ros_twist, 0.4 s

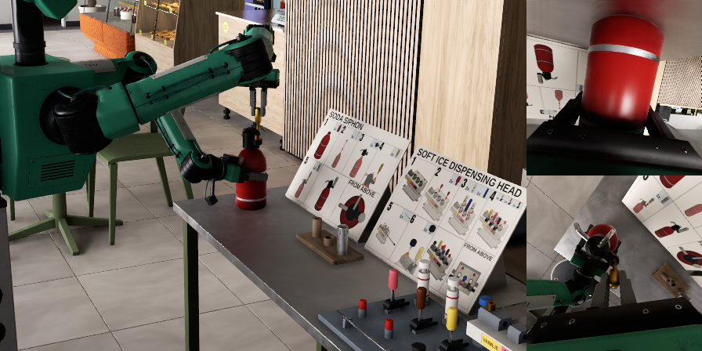R 677 -76 1098, 0 0 -100, 67 -75 0, 16. L 696 -29 902, 97 2 -26, -3 100 0, 89. Base. Camera -663 -1929 1624, 56 77 -30, 81 -59 1

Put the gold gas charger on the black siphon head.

right_twist: {linear: {x: 0.001, y: 0.006, z: 0.000}, angular: {x: 0.01, y: -0.01, z: 0.02}}
right_gripper: {position: 0.000}
left_twist: {linear: {x: 0.000, y: 0.000, z: 0.000}, angular: {x: 0.00, y: 0.00, z: 0.00}}
left_gripper: {position: 0.079}
cmd_vel: {linear: {x: 0.000, y: 0.000}, angular: {z: 0.000}}
